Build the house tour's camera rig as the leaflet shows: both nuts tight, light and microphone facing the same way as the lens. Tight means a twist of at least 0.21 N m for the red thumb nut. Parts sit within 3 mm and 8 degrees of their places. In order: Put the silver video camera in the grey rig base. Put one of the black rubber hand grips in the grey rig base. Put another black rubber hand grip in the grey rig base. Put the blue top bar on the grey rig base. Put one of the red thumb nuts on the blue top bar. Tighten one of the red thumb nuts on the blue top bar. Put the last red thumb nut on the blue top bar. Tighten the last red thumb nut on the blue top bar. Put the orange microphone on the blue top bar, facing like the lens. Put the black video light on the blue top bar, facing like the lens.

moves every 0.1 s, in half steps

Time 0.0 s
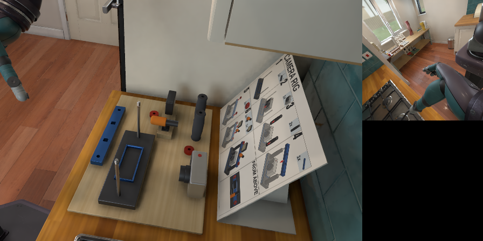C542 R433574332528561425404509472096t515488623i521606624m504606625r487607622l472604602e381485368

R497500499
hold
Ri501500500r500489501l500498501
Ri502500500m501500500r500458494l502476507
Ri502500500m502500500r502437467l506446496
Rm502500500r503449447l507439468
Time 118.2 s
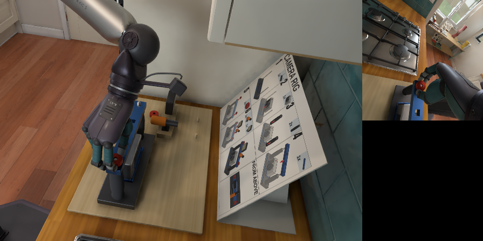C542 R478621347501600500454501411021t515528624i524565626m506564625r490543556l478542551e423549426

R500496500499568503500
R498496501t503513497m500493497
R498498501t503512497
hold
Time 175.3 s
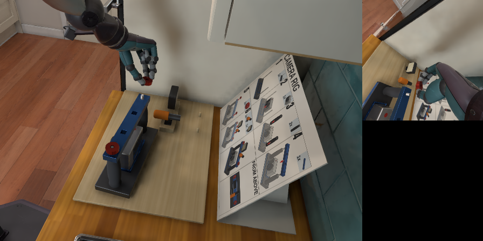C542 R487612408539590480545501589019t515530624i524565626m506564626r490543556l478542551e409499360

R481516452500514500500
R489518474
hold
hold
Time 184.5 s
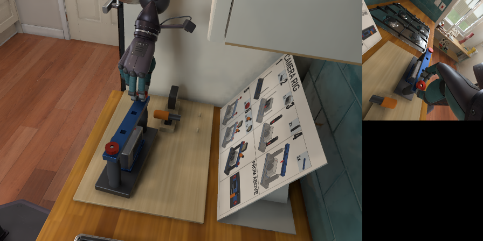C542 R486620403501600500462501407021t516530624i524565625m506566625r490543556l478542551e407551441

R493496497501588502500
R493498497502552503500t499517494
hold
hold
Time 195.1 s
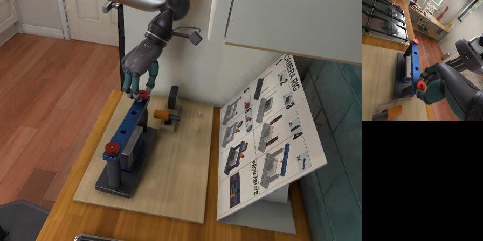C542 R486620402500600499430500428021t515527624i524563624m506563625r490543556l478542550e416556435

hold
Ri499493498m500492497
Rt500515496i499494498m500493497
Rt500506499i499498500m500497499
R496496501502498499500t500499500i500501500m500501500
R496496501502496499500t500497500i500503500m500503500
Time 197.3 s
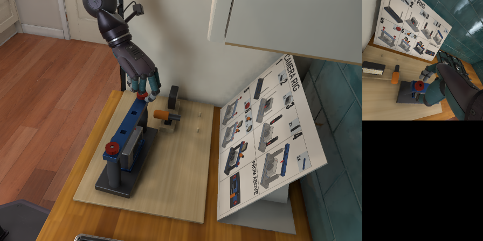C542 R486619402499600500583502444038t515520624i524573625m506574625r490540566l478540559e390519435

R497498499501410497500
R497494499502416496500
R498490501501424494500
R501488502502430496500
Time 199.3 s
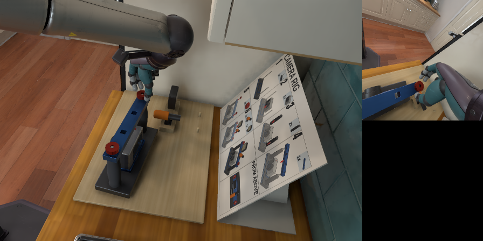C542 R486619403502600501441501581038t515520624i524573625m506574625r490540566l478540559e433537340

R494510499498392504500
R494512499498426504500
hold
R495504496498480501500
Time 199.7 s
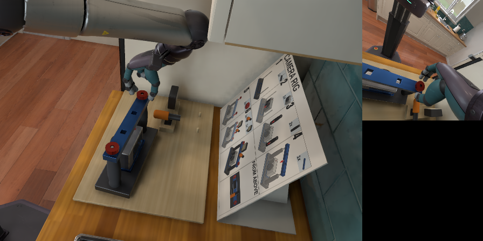C542 R486620403500600501410500544038t515520624i524573625m506574625r490540566l478540559e439544351

hold
R496500498
hold
hold
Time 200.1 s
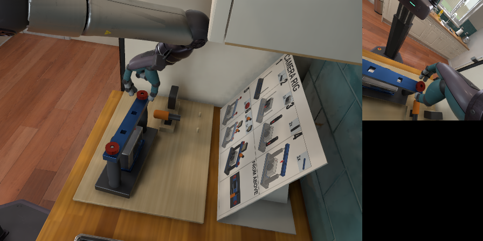C542 R486620403500600501409500541038t515520624i524573625m506574625r490540566l478540559e440544352

Rt500505500i500491500m500495500
hold
Rt500505500i500496500m500495500
Rt500504500i500497500m500495500
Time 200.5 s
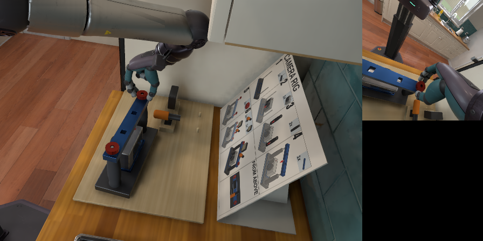C542 R486620403500600500409500541027t515525624i524566625m506568625r490540566l478540559e440544352

Rt500504500m500495500
Rt500504499i499499500m500499499
Rt501511497i499496499m500497498r500500497l501500498
Rt502518495i498493498m499494497
Rt502519494i499492497m499493497r500500497l501500497
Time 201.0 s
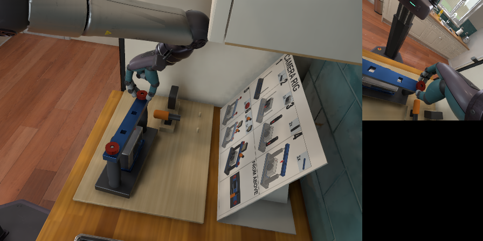C542 R486620403500600500409500541023t515527624i524565625m506565624r490540565l479540558e440544352

Rt501519494i499490497m500492497r500500497
Rm500492498r500500497l501500498
Rt501518495r500500497l500500498
Rr500500497l500500498
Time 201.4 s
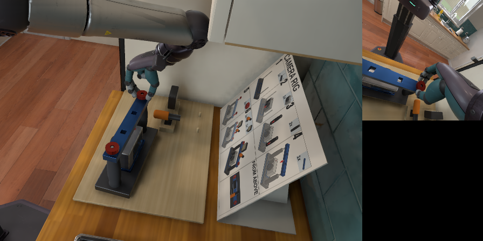C542 R486620402500600500409500541021t515528624i524563625m506564625r490540561l479540555e440544352

Rl500500498
Rt501519494r500501497l500501498
R497498499500524500500
R497498499500568500500
R497498499500610500500r499501499l500501498
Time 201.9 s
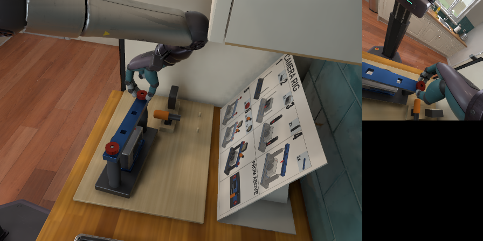C542 R486620403500600500413500550021t515528624i524563625m506564625r490541557l479541552e439543350

R496498498500636500500
R496498498503644501500
R497496499503642501500r500502499
R497496499503640501500
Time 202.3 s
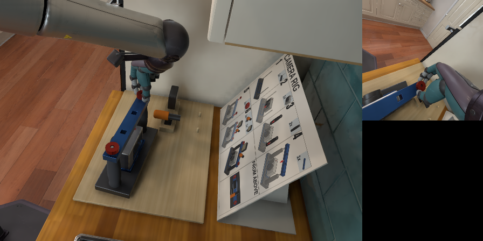C542 R486621403500600500467500594021t513528624i524563625m506564625r490542556l478542551e430533336

R497496499502638499500
R496498498502638499500
R496498498502638499500
R496498498502634499500
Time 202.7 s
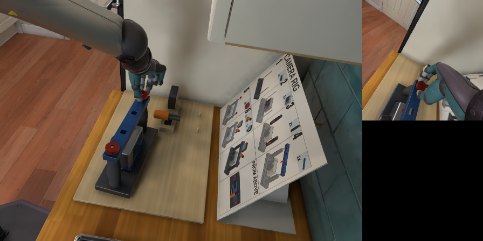C542 R486621403499600500538500592020t512528624i524563625m506565625r490543556l478542551e419518336

R496498498502628499500t505518495m500492497
R498498497499616498500
R498498497499602498500
R498496497499590498500t507518495
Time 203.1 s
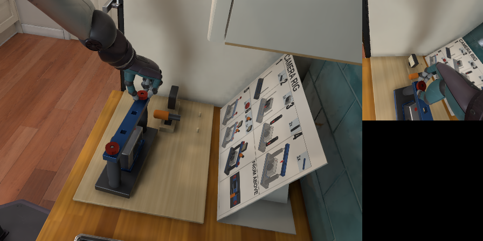C542 R486621403499600501582501557020t512529624i524563625m506565625r490543556l478542551e413502358

R498496497499580498500
R498496497499572498500
R496498498499568498500
R496498498497566499500
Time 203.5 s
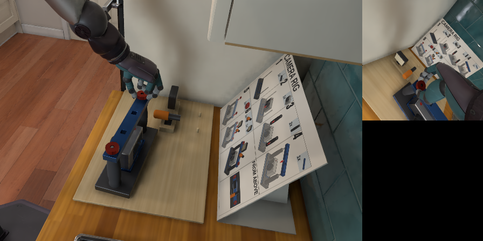C542 R486621403499600501599500513021t515529624i525564625m506565625r490543556l478542551e407499386

R496498498497568499500
R497498499497570499500t502516495i497489497
R497496499497576499500e421606723
R498496501497580499500
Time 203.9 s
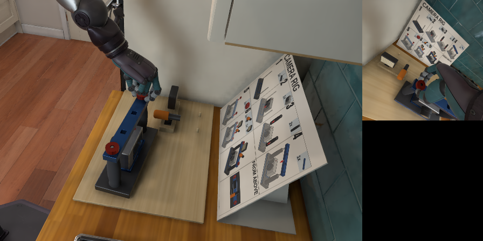C542 R486621402499600502597501476021t517529624i524565625m506564625r490543556l478542551e397506417

R498494501497584499500
R498494501497588499500
R497494502497592499500
R497496502497598499500t500518495
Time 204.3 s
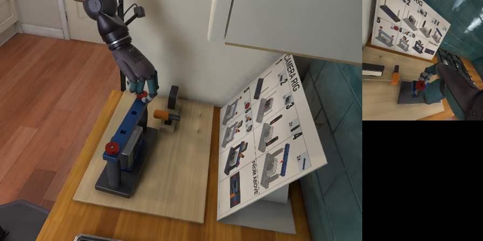C542 R486621402500600502581501441021t517528624i524564625m506564625r490543556l478542551e388529442

R497496502497604502500
R497496499498612501500
R497496499498620501500e564602504
R496496498498624501500t501516495i499490497m500494497
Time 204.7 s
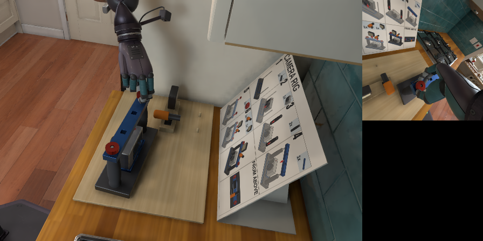C542 R486621403501600501530501405021t515528624i524564625m506564625r490543556l478542551e391548449

R496496498498628501500i499491497
R496496498499630503500t502515496m500494498e611548445
R496496498501630502500t502514496i498492497
R494496499501624502500t503515496
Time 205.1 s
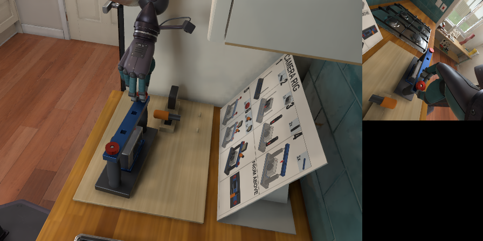C542 R486621403501600500464501407021t514528624i524563625m506565625r490543556l478542551e406556443

R494496499501592502500
hold
hold
R494496499501508502500
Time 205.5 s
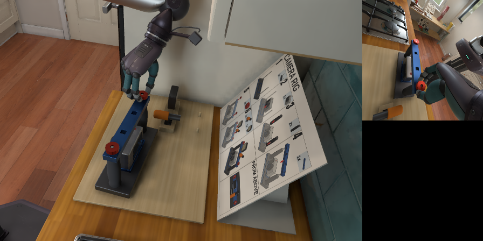C542 R486621402501600500431500428021t514528624i524563625m506564625r490543556l478542551e415557435

hold
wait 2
Rt502513497i499494498m500496498
R496496498502498499500t501504499i500498499m500499499
R497496499502496499500t500499500i500501500m500501500
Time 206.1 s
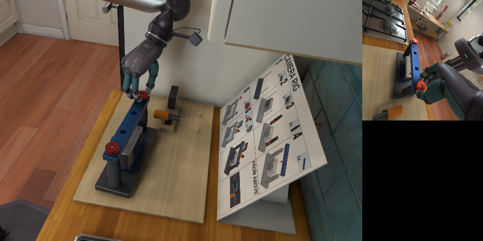C542 R486621402500600500430500429022t515527624i524563625m506564625r490543556l478542551e416558435

R497496499502494499500t500497500i500503500m500503500
R497492499500482500500t500496500i500505500m500505500
R498488501500466500500t500494499i500508500m500508500r500498504l500499503
R498488501500438500500t500496500r500499503e450494540
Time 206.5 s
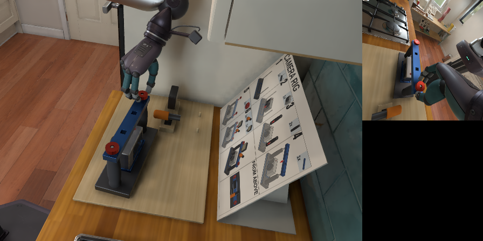C542 R486620402500600500435500424032t514522624i524569625m506570625r490543557l478541551e414557436

R498492501500410500500r500498507l501498506e424490555
R497494499500390500500i500501501r500500504l501499503e402482563
R496496501500378500500r500500504l500500502
R496496498499376498500r500500502l500500502e394464551
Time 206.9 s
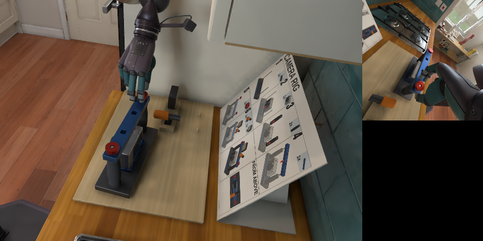C542 R486619403500600501480501402038t514520624i524573626m506573625r490541563l479540556e402554444

R496496498499376498500r500500502
R496496498498380497500
R494498499498384497500r500499501l500500502
R494498499498390497500r500499501
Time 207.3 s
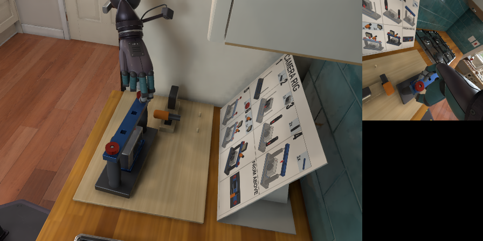C542 R486619403500600502542502409038t514520624i524573626m506573625r490541565l478539558e389545448

R494498499498398497500r500499501
R497498499498404497500
R498498497499408498500l501500500
R496500498499412498500
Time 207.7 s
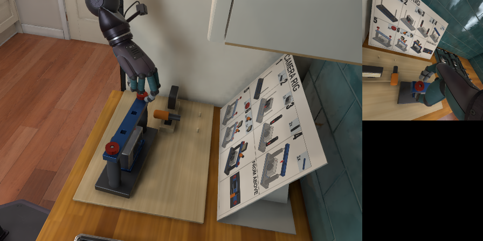C542 R486619403499600501582501442038t514520624i524573626m506573625r490540566l478539559e388525440

R496498498499416498500
R497496499501420497500
R498494501501426497500
R498492501501430497500
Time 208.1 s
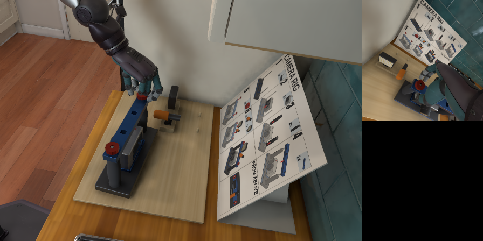C542 R486620402498600500597502477038t514520624i524573626m506573625r490540566l479539559e397505414

R498490501501434497500
R498490501501434497500
R500492500502434499500
R500494500502430499500
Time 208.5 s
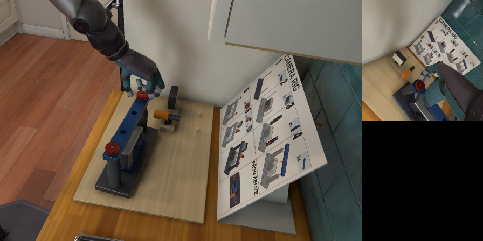C542 R485620403499600499599501517038t514520624i524573626m506573625r490540566l479539559e406498386

R500494500502426499500
R499494498503414498500
R499494498504402499500e540562302
R499494496503388501500
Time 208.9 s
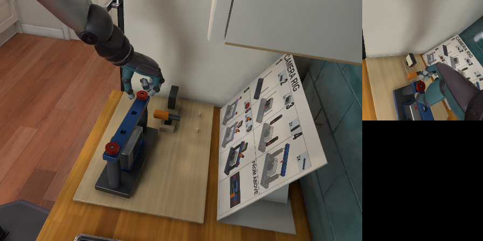C542 R485620403500600499583501556038t514520624i524573626m506573625r490540566l479539559e412502358

R501494497504378499500
R501496497504372499500
R499498496503372501500
R498498494503372501500
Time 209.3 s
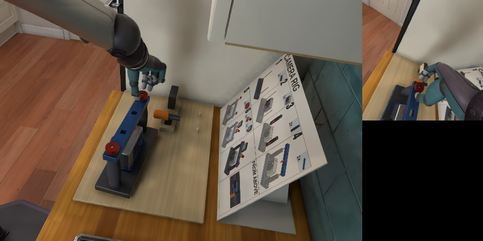C542 R486619403501600499532500595038t514520624i524573626m506573625r490540566l479539559e419516338

R495500493501372502500
R495502496499368503500
R493502497499366503500
R493504497498362504500
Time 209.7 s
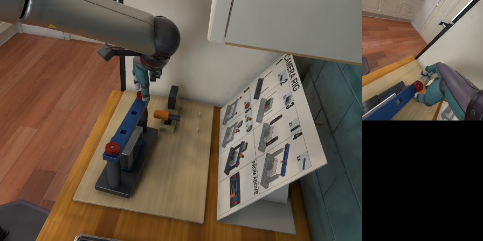C542 R487618403502600500465500594038t514520624i524573626m506573625r490540566l479539559e429530337

R493504497498360504500
R493508497498378504500
R493512497498406504500
R493512497498442504500
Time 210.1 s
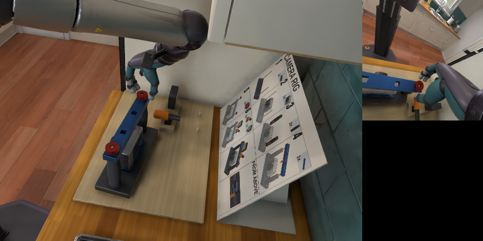C542 R486619403501600501415501553038t514520624i524573626m506573625r490540566l479539559e438541349

hold
hold
hold
hold
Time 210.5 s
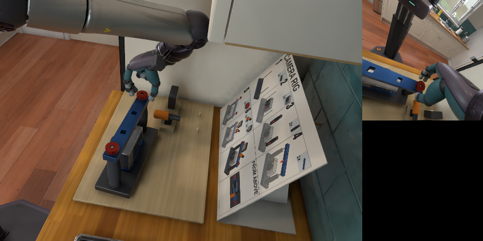C542 R486620403500600501409500542038t514520624i524573626m506573625r490540566l479539559e440543353

hold
Rt501506500i500494500m500491501
hold
Ri499494500m500495500
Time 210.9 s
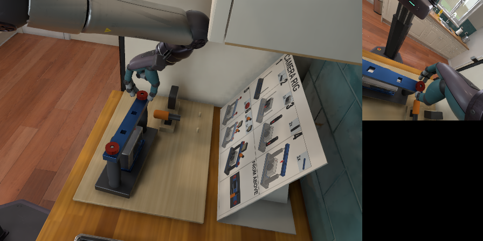C542 R486620403500600500409500542028t515524624i524568626m506567626r490540566l479539559e440543353

Rt500504500i499495500m500497500
Rt500504500
Rt500502499i500498499m500498499
Rt501509498i500495498m500495498r500500499l500500499
Rt501516495i499492497m500493496r500500497l500500497
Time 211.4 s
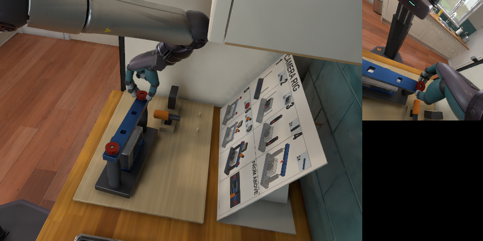C542 R486621403500600500409500542022t515527624i524564625m506564625r490540565l479539559e440543353

Rt502519494i499491497m500492496
Rt502520494i498490497m499491496r500500497
Rm499491497r500500497l501501498
Rt501516496i499491498m500493498l501501498
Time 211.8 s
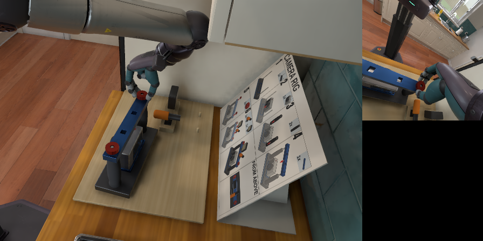C542 R486621403500600500409500542021t515528624i523564625m506563625r490540561l479540556e440543353

Rr500500497l501501498
Ri499492498l500500498
Rt502515496r500501497l500500498
R496498498500518500500t501512497i498494498m499495498l500500498
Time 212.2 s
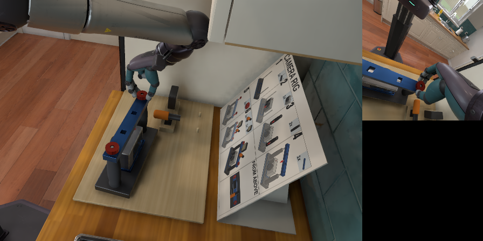C542 R486621403500600500409500542021t515527624i524563625m507563625r490540558l479540553e440543353

R496498498500560500500t501511497l500501498
R496498498500600500500i499495499m500496499r499501499
R496498498502628499500r499501499
R496498498502638499500t502514497i499493498m500495498
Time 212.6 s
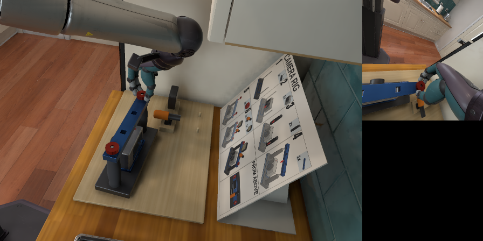C542 R486621403500600500439500579021t515527624i524564626m506564625r490542557l478541551e436538345

R496498498503638501500t502515496m500493497r500501499
R496498498503636501500t502514497
R496498498503632501500m500494498r500501499
R496498498502632499500t503513496
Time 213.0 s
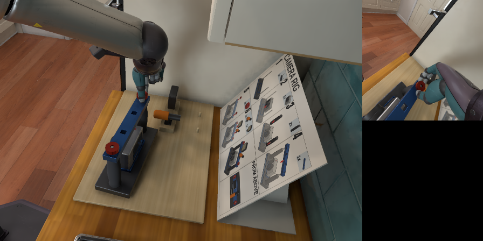C542 R486621403500600500496500600021t514527624i524563625m507563625r490542556l478541551e425526335

R496498498502634499500i499494498m499495498
R496498498502634499500t503512497
R496500498500634500500t503513497
R496498498500626500500t504518495i499491497m500492497
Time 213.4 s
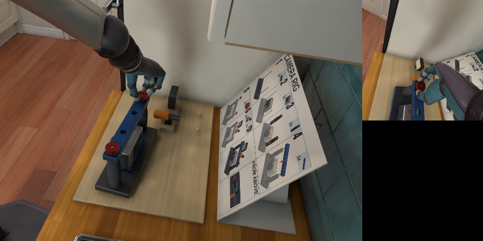C542 R486621403499600500561500579021t514527624i524563625m506564625r490543556l478541551e417510343

R496498498502612499500t504519494
R496496498501598497500t504519494
R496496498501586497500m500491497
R494496499499576498500
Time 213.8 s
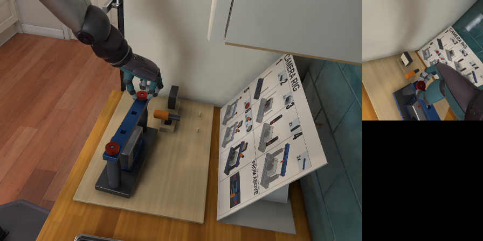C542 R486621403499600501595501530020t515528624i524564625m506564625r490543556l478541551e411500370

R494496499499570498500
R494496499499566498500
R496498501499564498500t503518495i498489497
R496498501497564499500
